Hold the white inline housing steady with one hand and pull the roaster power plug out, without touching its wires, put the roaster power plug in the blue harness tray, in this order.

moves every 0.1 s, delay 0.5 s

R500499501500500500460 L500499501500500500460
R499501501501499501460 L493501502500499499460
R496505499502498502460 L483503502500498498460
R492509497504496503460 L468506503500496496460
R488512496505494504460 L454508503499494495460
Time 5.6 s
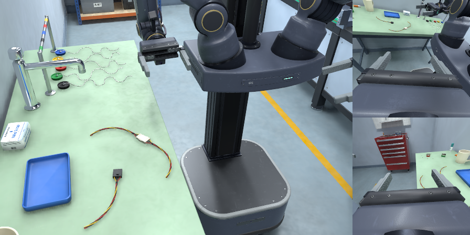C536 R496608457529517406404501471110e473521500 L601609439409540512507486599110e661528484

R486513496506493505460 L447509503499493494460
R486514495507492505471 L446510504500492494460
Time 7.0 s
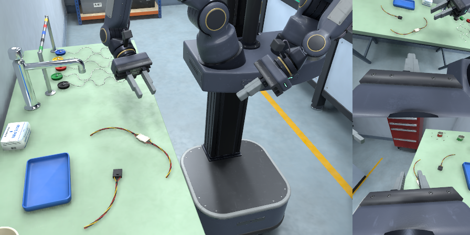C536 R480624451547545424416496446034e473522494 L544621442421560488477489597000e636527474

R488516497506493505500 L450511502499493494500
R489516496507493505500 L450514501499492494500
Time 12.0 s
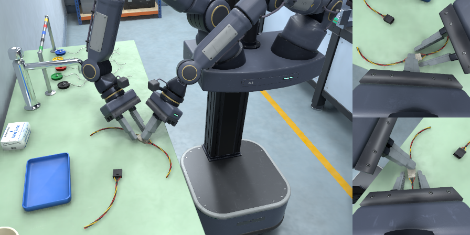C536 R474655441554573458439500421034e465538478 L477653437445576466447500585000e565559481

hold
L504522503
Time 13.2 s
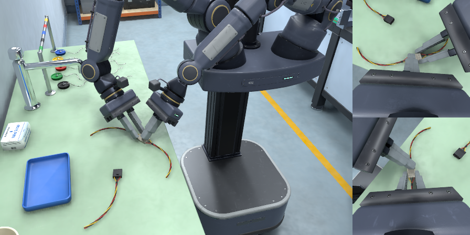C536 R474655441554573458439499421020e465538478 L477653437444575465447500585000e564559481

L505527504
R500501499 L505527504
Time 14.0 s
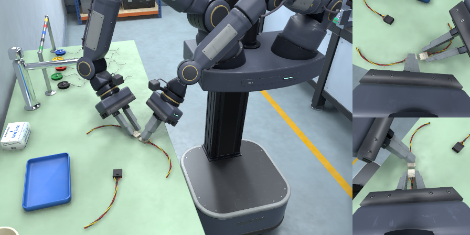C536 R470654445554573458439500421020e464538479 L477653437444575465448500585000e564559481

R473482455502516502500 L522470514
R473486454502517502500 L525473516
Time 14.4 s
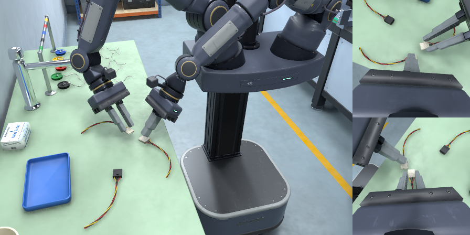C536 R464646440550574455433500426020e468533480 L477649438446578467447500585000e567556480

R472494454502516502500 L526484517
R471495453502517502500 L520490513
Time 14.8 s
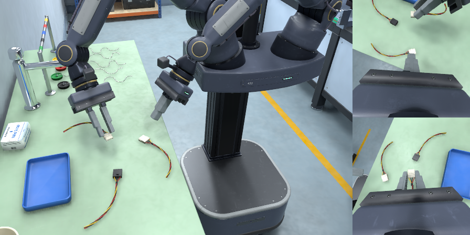C536 R454639424538577448419501441020e472531477 L484639442446578467447500585000e572541485

R474504460502514501500
R482506473501510501500
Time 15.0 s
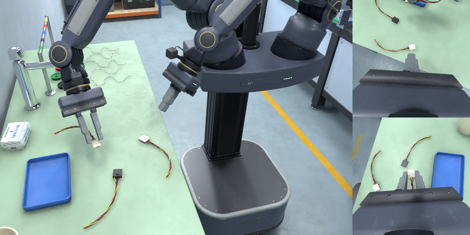C536 R446637412529578444411500454020e473532474 L492633446446578467447500585000e575534489

R490505486501506501500
R496502496500503501500 L501499502
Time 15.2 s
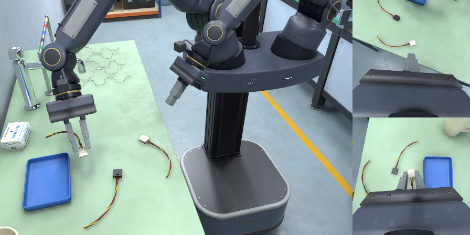C536 R440636402522579443407500464020e473535469 L496631449447578467447500585000e578530492

hold
hold
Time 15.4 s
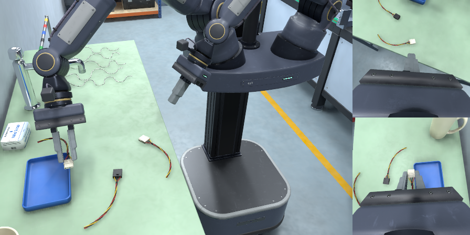C536 R436635394516580442404500473020e474539463 L497630450447578467447500585000e578529493

hold
hold
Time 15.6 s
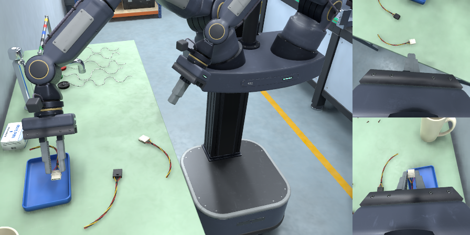C536 R430637385510581442401500483020e474543459 L497631449447578467447500585000e578529493

hold
R501500503 L500500501
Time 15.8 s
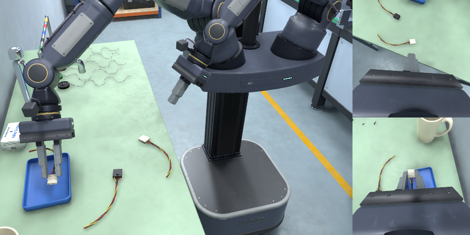C536 R429637384509581443401500485020e474544458 L497631450447578467447500585000e578529493

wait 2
L501500501
hold
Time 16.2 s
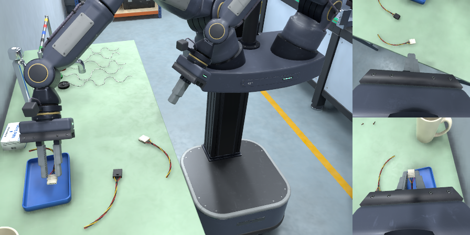C536 R428638384508581442401500486020e474544458 L497630450447578467447500585000e578529493

R501502501499500500500 L501500501500500500540
R502517498493500499500 L501499501500500500540
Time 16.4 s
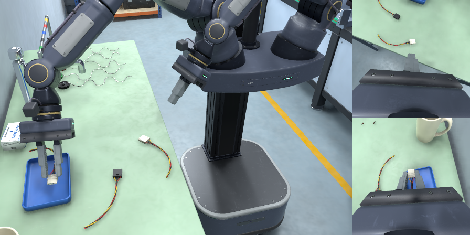C536 R428638384508581442401500486020e474544458 L497631450447578467447500585000e578529493

R502532497488500498500 L501499501500500500540
R500534500490500498500 L500499501500500500540
R498522503495500499500 L500500501500500500537
R497513505
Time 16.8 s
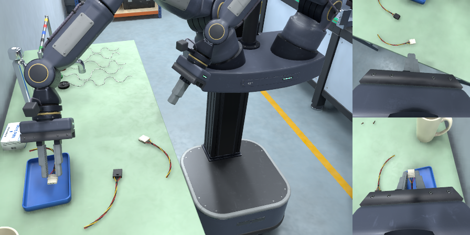C536 R428638384508581442401500486020e474544458 L497631450447578467447500585000e578529493

R497509506
R498506505 L501499502
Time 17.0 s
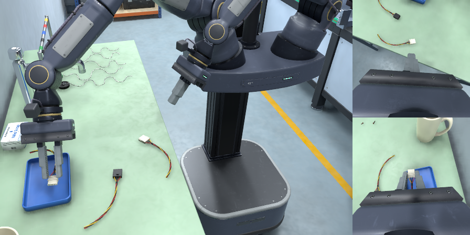C536 R429640384508579440401500486020e473546459 L497631450447578467447500585000e578529493

R499504503
hold
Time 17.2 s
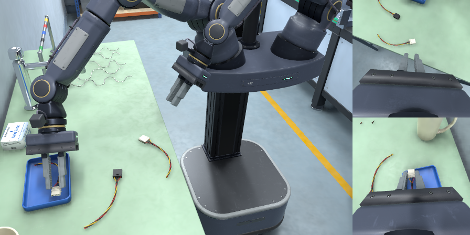C536 R429648384510574434401500486020e467552460 L497631450447578467447500585023e578529492

hold
hold
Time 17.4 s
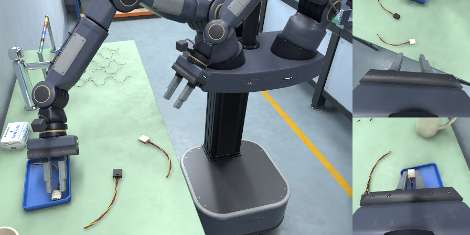C536 R428652384510573433401500486020e466554461 L497631449447578467447500585046e578529492

hold
hold
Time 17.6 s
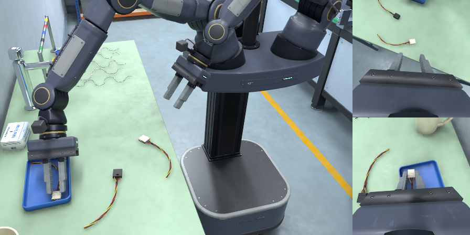C536 R427653385510573433401500486020e465555461 L497631449447578467447500585046e578529492

R501498501
hold
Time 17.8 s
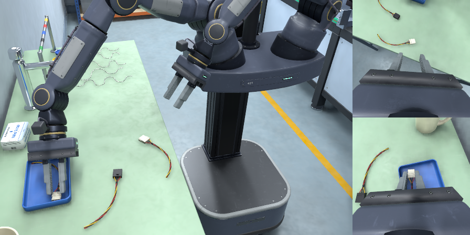C536 R427654385510573433401500486020e465556461 L497631450447578467447500585046e578529492

hold
hold
R501499501500500500510
R501499501500500500507
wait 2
R501494501
R501486501
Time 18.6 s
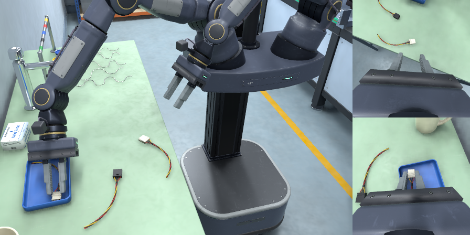C536 R427654385510573433401500486020e465555461 L497631450447578467447500585046e578529492

R503473503
R505459506
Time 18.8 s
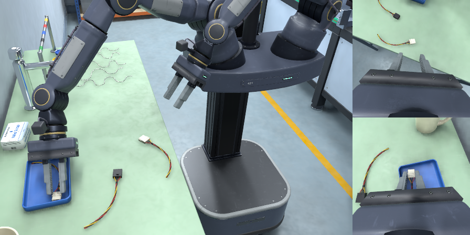C536 R427654385510573433401500486027e465556461 L497631450447578467447500585046e578529492

R510453513
R515454520
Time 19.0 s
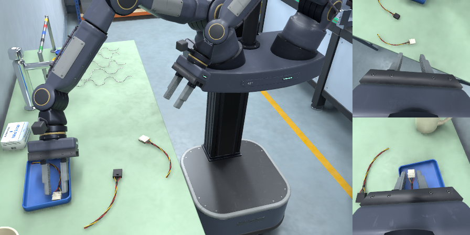C536 R427654385510573433401500486027e465556461 L497631450447578467447500585046e578529492

R518463523
R518474522
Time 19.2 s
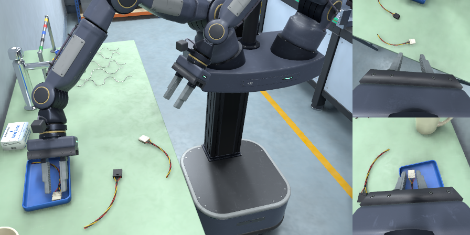C536 R427652385510573433401500486027e465554461 L497631450447578467447500585046e578529492

R513487515500500500500
R506494507
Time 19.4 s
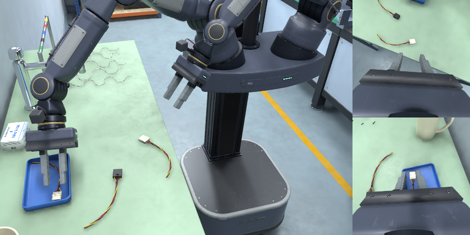C536 R428644386510573433401500486027e468548463 L497631450447578467447500585046e578529492

hold
hold
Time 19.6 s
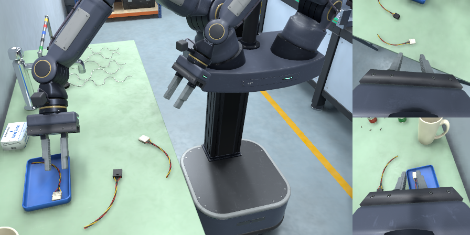C536 R430637389510573433401500486027e471539467 L497631450447578467447500585046e578529492

hold
hold
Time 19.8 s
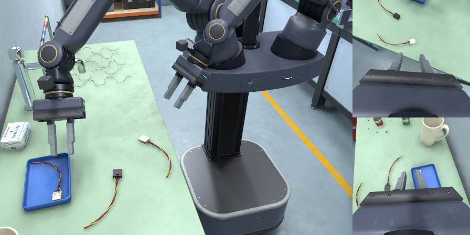C536 R435629394509573433401500486027e474533471 L497631450447578467447500585046e578529492

L501499501
hold
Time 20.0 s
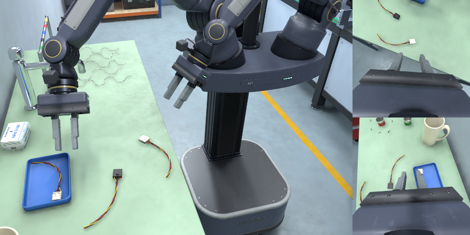C536 R436627396509573432401500486027e475531473 L497631450447578467447500585046e578529492

hold
hold
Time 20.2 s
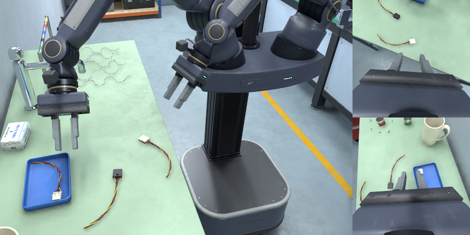C536 R436627396509573433401500486027e475531472 L497631450447578467447500585046e578529492

hold
hold
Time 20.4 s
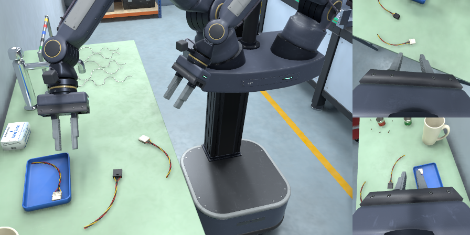C536 R436627396509573433401500486027e475531472 L497631450447578467447500585046e578529492

hold
hold
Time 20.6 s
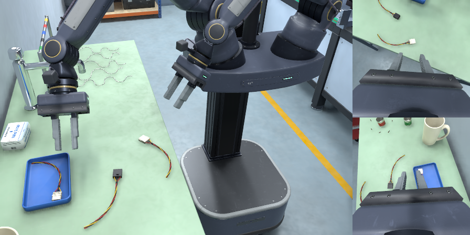C536 R436627396509573433401500486027e475531472 L497631450447578467447500585046e578529492

hold
hold
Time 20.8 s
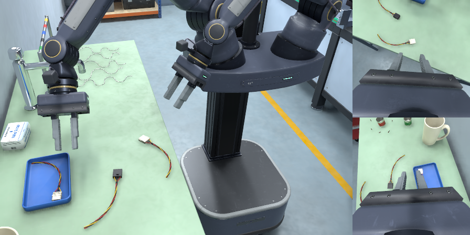C536 R436627396509573433401500486027e475531472 L497631450447578467447500585046e578529492

done
